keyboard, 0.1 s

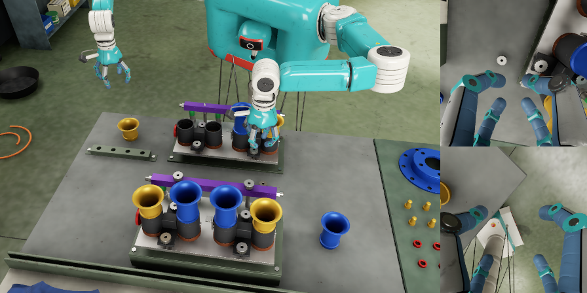R -375 773 1163, 0 100 -1, 21 1 98, 80, tips 0 -47 123, 47 0 123, 0 47 123, -47 0 123. L 116 741 806, 1 100 1, -82 0 57, 32, tips 0 23 123, 22 0 123, 0 -22 122, -22 0 123. Base. Camera 916, 0 69 72, 100 0 0

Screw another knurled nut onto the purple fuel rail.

L> d4 f22 s5 e2 z2
